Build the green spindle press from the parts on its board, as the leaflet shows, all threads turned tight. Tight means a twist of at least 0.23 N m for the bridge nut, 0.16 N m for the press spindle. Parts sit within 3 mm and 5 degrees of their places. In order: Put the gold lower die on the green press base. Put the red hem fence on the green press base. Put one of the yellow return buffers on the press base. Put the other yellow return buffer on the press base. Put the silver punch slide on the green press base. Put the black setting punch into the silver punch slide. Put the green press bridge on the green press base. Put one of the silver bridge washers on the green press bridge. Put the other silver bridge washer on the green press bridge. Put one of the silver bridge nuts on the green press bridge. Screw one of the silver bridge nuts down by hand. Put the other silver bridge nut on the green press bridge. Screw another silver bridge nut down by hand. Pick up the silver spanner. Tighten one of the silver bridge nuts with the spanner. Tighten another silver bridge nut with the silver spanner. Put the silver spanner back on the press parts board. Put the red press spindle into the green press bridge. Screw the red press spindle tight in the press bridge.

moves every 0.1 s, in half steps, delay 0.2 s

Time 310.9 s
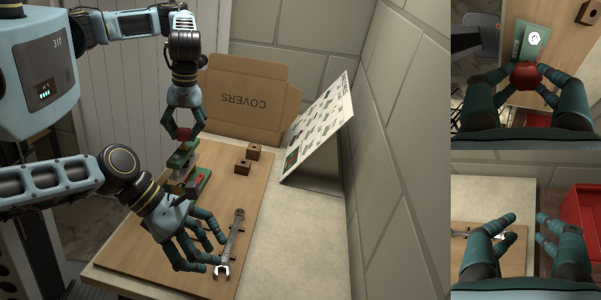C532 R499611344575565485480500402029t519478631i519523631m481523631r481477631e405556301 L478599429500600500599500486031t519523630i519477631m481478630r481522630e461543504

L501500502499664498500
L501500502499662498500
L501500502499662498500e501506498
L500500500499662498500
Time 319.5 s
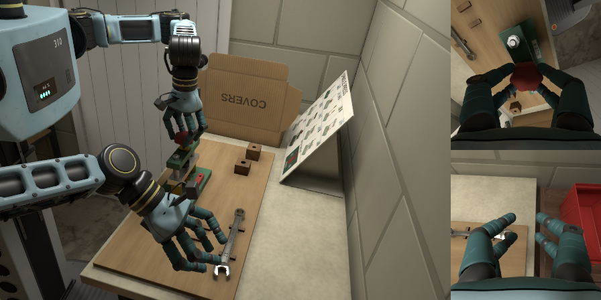C532 R499611344575565485480500402029t519478631i519523631m481523631r481477631e405556301 L478602429500600500429500570031t519524630i519477630m481478630r481524630e461549504

Li501508498m501505499r501489497
hold
hold
Lt499497499i501506498m501504499r501492498
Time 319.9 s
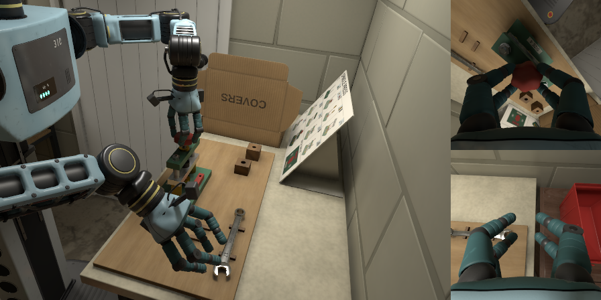C532 R499611344575565485480500402029t519478631i519523631m481523631r481477631e404556301 L478601429500600500452500588030t519524630i519477630m481478630r481525631e461549504

Lt500499500i500502500m500501500r500497500
Lt500501500i500499500m500499500r500501500
Lt500503500i500497500m500497500r500503500
Lt500505500i500495500m500495500r500505500
Lt499518501i500481501m500480501r500517500
Lt499524501i500478501m500476501r500521500
Lt499517500m500481501r500517500
hold
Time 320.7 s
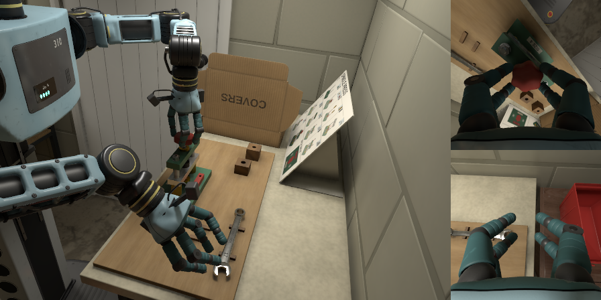C532 R499611344575565485480500402029t519478631i519523631m481523631r481477631e405556301 L478601429500600500452500588039t520528630i519473630m481474630r481529631e461549504

Lt500501500
Lr500501500
hold
hold
Li500499500
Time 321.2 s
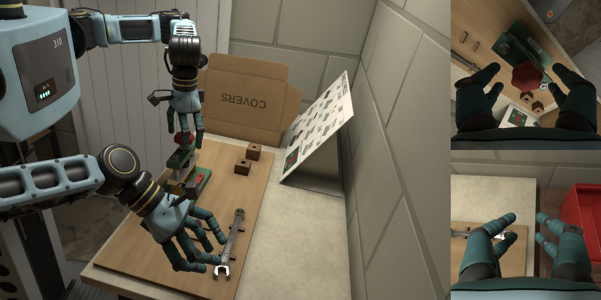C532 R499611344575565485480500402029t519478631i519523631m481523631r481477631e404556301 L478601429500600500453500588079t519548631i519453631m481453631r481548631e461549504

L497496503
L497486503
L497474503
L498466501
L499460502498498499500
L500460515493486496500
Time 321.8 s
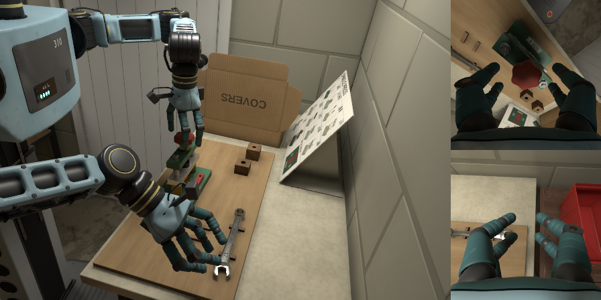C532 R499611344575565485480500402029t519478631i519523631m481523631r481477631e404556301 L478599429500600500453500588080t519548631i519452631m481453631r481548631e461548504

L500460531484468494500
L500464558471438491500
L503466582456412491500
L503468598445394494500
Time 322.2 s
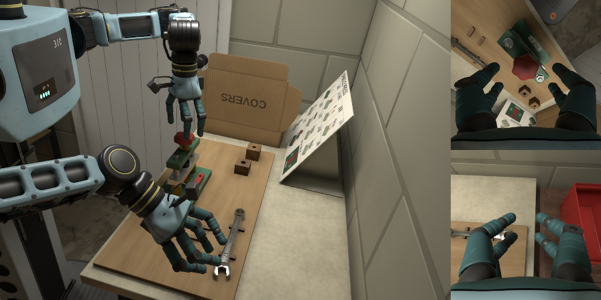C532 R499612344575565485480500402029t519478631i519523631m481523631r481477631e404556301 L478593431502600495445505583080t519548631i519452631m481453631r481548631e460546507

L505468606436386500500
L503470607430386510500
L503472607426388517500
L505474606422394524500
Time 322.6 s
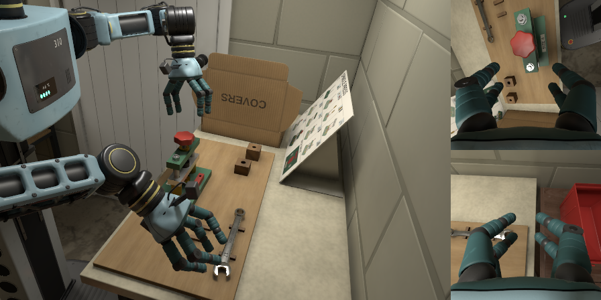C532 R499611344575565485480500402029t519478631i519523631m481523631r481477631e404556301 L479588445515594471411526537080t519548631i519452631m481453631r481548631e448549529

L506476604421402529500
L504478588431420528500
L503480567446440524500
L502486541467464515500
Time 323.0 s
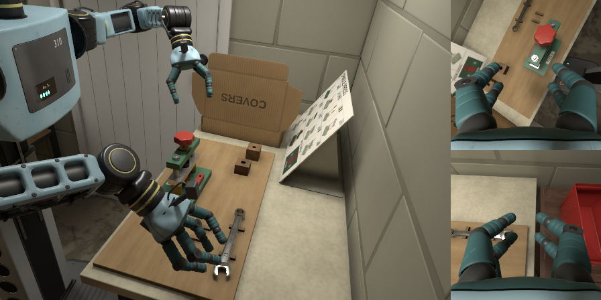C532 R499611344575565485480500402029t519478631i519523631m481523631r481477631e404556301 L480584460528579446405515473080t519548631i519452631m481452631r481548631e421552548

L501492520
hold
L499498502
hold
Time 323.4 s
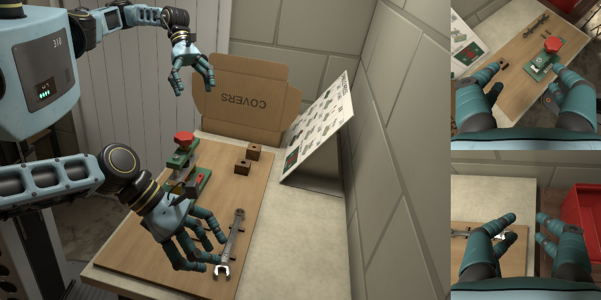C532 R499611344575565485480500402029t519478631i519523631m481523631r481477631e405556301 L481582467534571438412500452080t519548631i519452631m481452631r481548631e406551552

hold
hold
hold
hold
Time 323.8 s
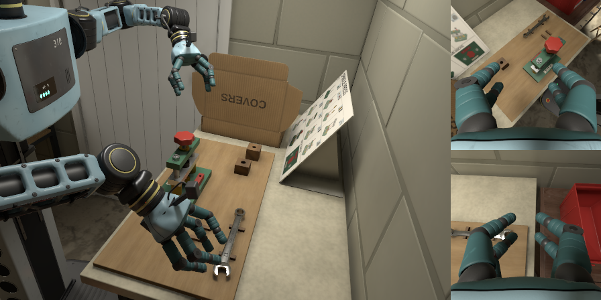C532 R499611344575565485480500402029t519478631i519523631m481523631r481477631e405556301 L481582467534571438412500452080t519548631i519452631m481452631r481548631e406551553

hold
hold
hold
hold
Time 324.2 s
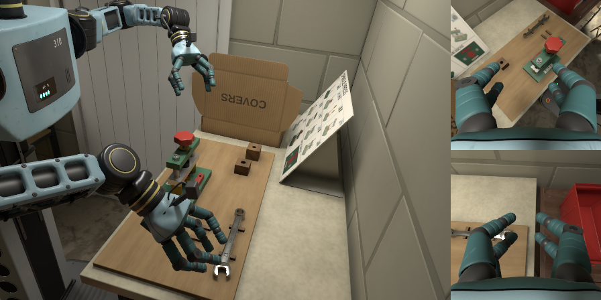C532 R499611344575565485480500402029t519478631i519523631m481523631r481477631e405556301 L481582467534571438412500452080t519548631i519452631m481452631r481548631e406551553

done
